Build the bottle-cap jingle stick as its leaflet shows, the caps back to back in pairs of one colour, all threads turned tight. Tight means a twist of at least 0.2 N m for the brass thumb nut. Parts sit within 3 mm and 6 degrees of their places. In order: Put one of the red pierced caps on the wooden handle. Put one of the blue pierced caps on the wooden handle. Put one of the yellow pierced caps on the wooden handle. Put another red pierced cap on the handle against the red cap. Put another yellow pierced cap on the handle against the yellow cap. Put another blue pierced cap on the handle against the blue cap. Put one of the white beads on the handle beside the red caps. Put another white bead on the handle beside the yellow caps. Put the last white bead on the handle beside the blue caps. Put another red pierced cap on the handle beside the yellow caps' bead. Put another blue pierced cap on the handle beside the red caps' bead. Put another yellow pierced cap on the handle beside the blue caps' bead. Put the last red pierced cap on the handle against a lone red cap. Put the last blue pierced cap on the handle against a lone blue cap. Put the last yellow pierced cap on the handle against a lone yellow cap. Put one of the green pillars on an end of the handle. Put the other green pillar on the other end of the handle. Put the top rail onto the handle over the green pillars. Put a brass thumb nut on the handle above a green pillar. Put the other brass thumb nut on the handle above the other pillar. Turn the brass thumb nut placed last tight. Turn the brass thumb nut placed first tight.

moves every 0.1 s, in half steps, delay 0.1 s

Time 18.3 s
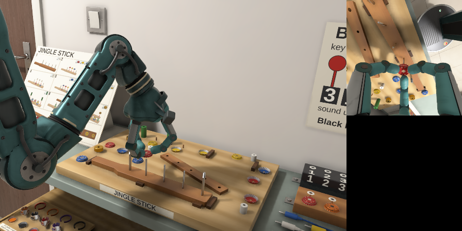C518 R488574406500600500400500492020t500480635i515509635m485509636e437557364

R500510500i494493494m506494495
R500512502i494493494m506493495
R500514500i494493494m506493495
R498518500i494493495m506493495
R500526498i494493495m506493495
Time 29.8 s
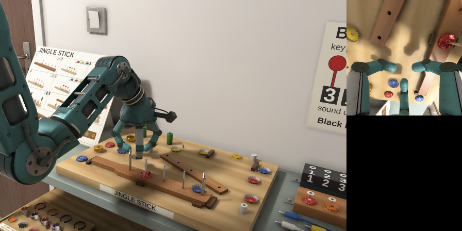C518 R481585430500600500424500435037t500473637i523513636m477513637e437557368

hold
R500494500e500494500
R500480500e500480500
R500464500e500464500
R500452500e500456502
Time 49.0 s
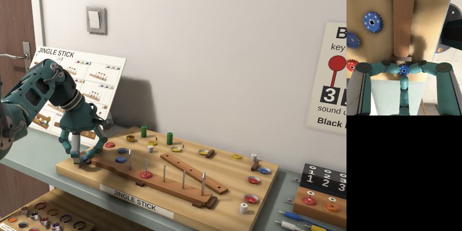C518 R443590429500600500418500443021t500480635i517510635m485509635e427540353

hold
R500498500t500507497i490494495m509495495
Ri490494494
R500496500
R500486500t500506496i492495494m507495495
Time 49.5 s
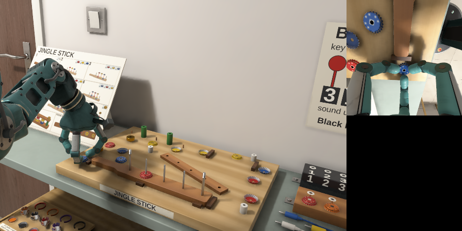C518 R443590429500600500418500443020t500480636i516509636m486508636e427540353

R500470500t500504497i493496495m505496496
R507448497500504500500
R520424490500510500500i493495495
R545426478500514500500i493495495
R573446464498516500500t500505497i492495494m506496496
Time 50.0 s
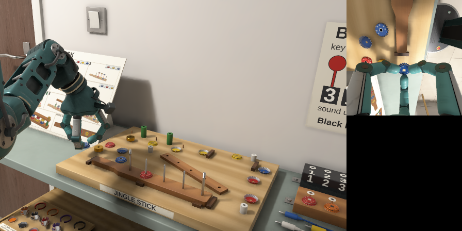C518 R448575427500600501414500449020t500480636i516509636m486508636e428540355

R591470453498516500500t500506496i491494493m507495495
R598484450500516500500t500507496i490493492m508494494
R600490451500516500500i490493492m508494494
R598490450498516498500i490493492m508494494
R598490450498516498500i490493492m508494494
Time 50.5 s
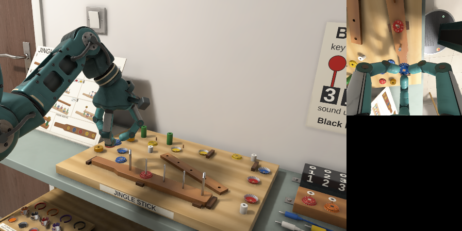C518 R473570414499600500408499462020t500480636i516509636m486508636e428540354

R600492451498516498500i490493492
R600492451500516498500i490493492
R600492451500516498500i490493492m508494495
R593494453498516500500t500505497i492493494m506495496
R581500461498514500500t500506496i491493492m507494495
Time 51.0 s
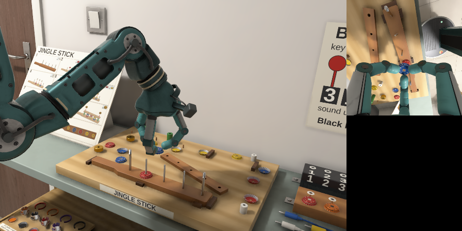C518 R499568401499600500403499476020t500480636i516509636m486508636e436540359

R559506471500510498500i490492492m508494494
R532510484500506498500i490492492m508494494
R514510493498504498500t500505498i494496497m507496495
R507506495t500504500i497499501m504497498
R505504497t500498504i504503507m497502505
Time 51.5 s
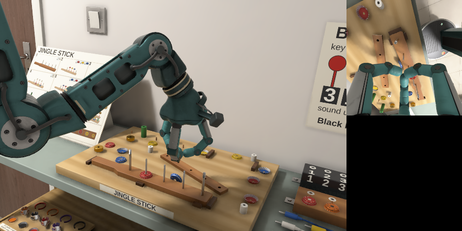C518 R508570396500600500402500481003t500487632i508504631m493504631e440539360

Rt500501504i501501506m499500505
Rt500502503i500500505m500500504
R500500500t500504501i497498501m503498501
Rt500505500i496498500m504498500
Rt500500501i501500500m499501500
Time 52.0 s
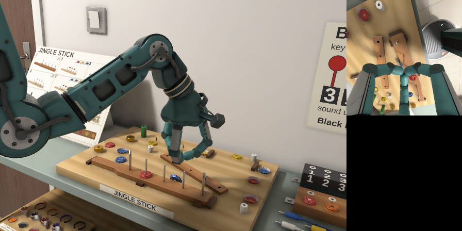C518 R508570396500600500402500481001t500490636i508505637m493504637e440539360

R491498504t500493500i507504500m492505500
R479494512t500487500i512507499m487507499
R454494523t500484500i514508500m485509500
R432500533t500489500
R416506542
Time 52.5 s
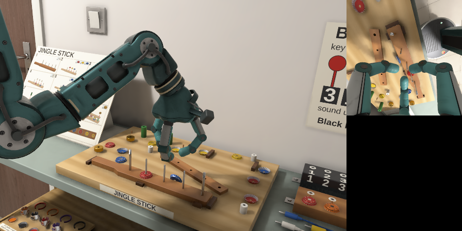C518 R500570400500600500402500481032t500475637i521512637m479512636e436540359

R409508545
R407510547
R407510547
R407512547500494502500
R409510547500486502500
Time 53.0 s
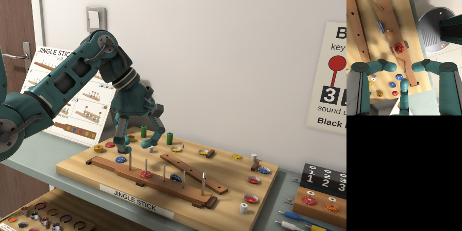C518 R475572413501600500402501480037t500473637i523513637m477514637e429540355

R407512548502478502500
R407512547502470502500
R409514545500468502500
R411520545500468502500
R427532538502470502500
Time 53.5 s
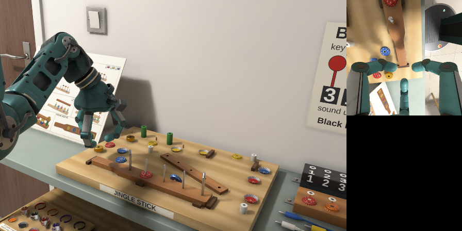C518 R451576425501600499410500456037t500473637i523513637m477514637e428540356

R447542528502474502500
R471540514500482502500
R489532506500490500500
R498520502502494500500
hold
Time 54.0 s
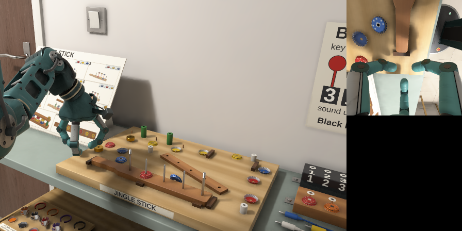C518 R443585429500600500418500443037t500473637i523513637m477514637e427540354

R502502500
hold
R500500500
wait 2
R500488500t500496500i504502500m496502500
R502474500
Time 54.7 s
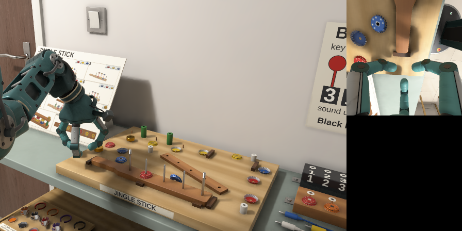C518 R443585429500600500418500443037t500473637i523513637m477514637e428540354

R518456493t500496500
R542444484
R566452475
R584470468
R595484464
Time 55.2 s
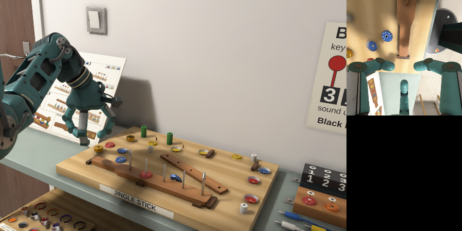C518 R453574425500600500418500443046t500469637i527515637m473516637e428540354

R599490463
R597494462500502498500
R593496464502506498500
R582496468507514497500
R571496470511524496500
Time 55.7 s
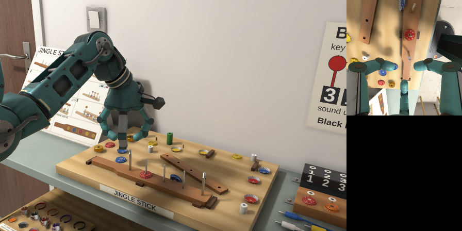C518 R479572415500600502416501446046t500469637i527515637m473516637e429540355

R565496472513530496500
R562496474515532497500
R562498474515532495500
R562504474513532495500
R560514475513534495500
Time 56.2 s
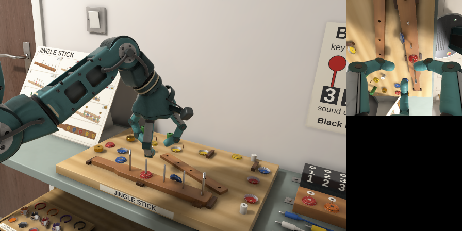C518 R496571408505599514405509471046t500469637i527515637m473516637e431540355

R553526478515534495500
R538542483513530496500
R520554490511524496500
R507550497509516498500
R500536500
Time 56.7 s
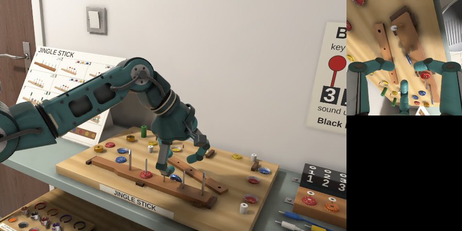C518 R507581404512596524401513498046t500469637i527515637m473516637e429540353

R500520500
hold
R500502500
hold
hold
R503500507
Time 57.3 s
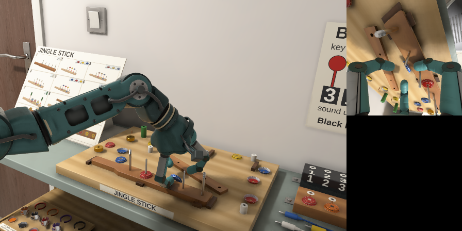C518 R507584404513596524401514500046t500469637i527515637m473516637e428540353

R505500513
R509498518
R513498519498500500500
R514500523494500501500
R515502527491500506500
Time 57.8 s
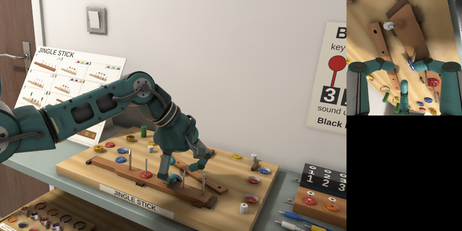C518 R509584408513596523401514499046t500469637i527515637m473516637e432540356

R519504537486500509500
R522506541482500511500
R516498530482500509500
R506488511484500507500
R494478491486500507500
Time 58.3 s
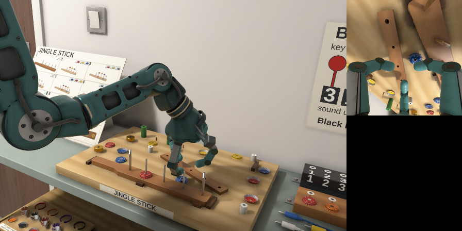C518 R513585416505599509400506498046t500469637i527515637m473516637e444537367

R488472479489500506500
R485486473491500506500
R484502470491500504500
R490508480495500503500
hold
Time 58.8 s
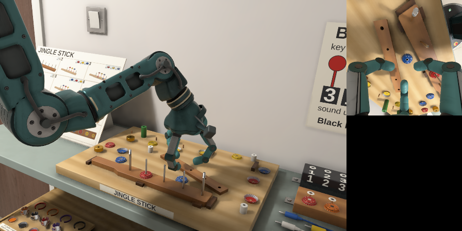C518 R510582410501600500400501498046t500469637i527515637m473516637e443538366

hold
hold
R498486502t500504500i497498500m504498500
R495472503500502500500
R490470508500510502500
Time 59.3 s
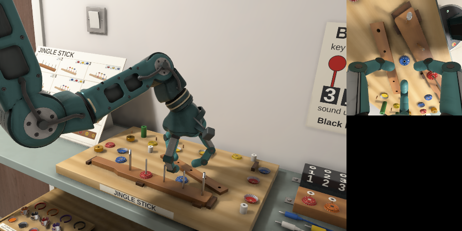C518 R509580410500600500400500498043t500470637i526515637m474515637e443538367

R485476511501518504500t500503499i497498498m502499498
R485490511501526504500t500501500i499500500m501500500
R490502508503532505500
R493510505503536507500
R496514501503536507500t500499500
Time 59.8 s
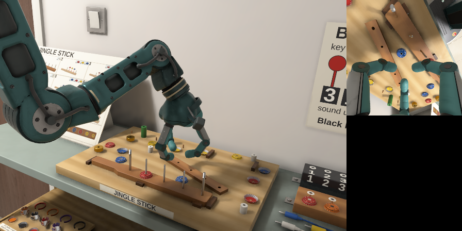C518 R506577412497600502402497519037t500473636i523514637m477513636e445536370

R498516502503536507500
R500516502503534507500
R500516500501534506500
R498516500501534504500
R500516500503536505500
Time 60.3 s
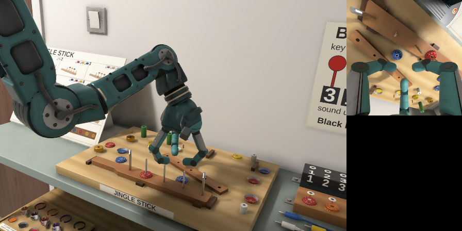C518 R505581412493600506414491549038t500473636i524514637m477513637e448535373

R500516500503536507500
R500516498503534507500
R500514498503534505500
R500514500503534505500
R500516500503532507500
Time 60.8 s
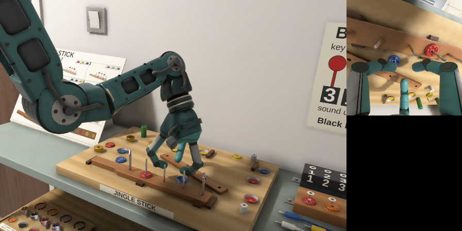C518 R505585412491599512434485574038t500473636i524514637m477513637e451534374

R500516500501520504500
R500514500
hold
R498506500500500500500
R500504500
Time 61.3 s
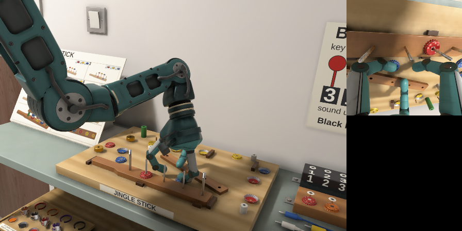C518 R505588413490599514444483581038t500473636i524514637m477513637e452534375

hold
R500502500
hold
hold
R495502505
R490502510
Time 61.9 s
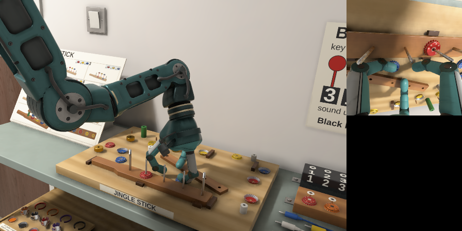C518 R505589413490599514444483581037t500473636i524514637m477513637e452534375

R482502519t500499502
R476502526
R469502533
R464502538
R463502542
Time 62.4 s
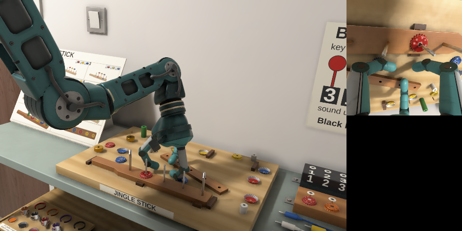C518 R498589420490599514444483581038t500472638i524514637m477513637e450533377

R463500542t500500499
R463500540t500501499
R464500538
R467500534
R472500529
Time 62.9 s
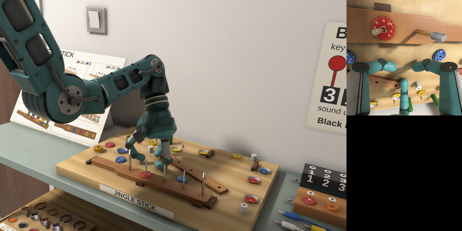C518 R489589430490599514444483581038t500473637i524514637m477513637e447533382

R482500521
R489498514
R494496507
R498494502
R500486498498496498500
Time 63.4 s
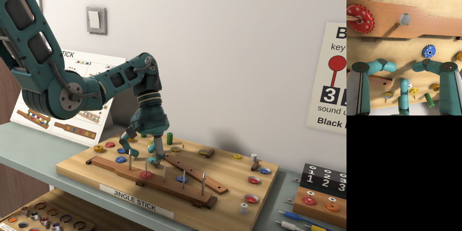C518 R486588433490599514444483581037t500473637i524514637m477513637e447532384

R503480495496492497500
R506484491493484494500
R511490486491476492500
R512496482490472490500
R512498482488472489500
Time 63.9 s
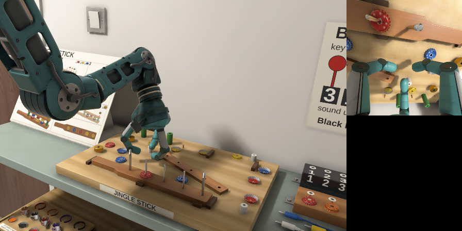C518 R488585430494600506431492572037t500473637i524514637m477513637e445533383

R509500486490476490500
R508500489493480493500
R506500493495488495500
R503500496
hold
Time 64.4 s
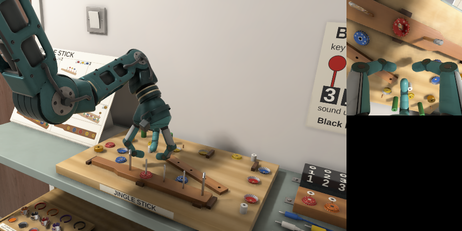C518 R490585427500600499421500561037t500473637i524514637m477513637e444534381

hold
hold
R510498492502502500500t500501499i498499499m502499499
R520498480504504503500t500503498i495497497m505497497
R536496464505510507500t500501499i498499499m501499499
R551496451508516512500t500503499i497498498m503498498
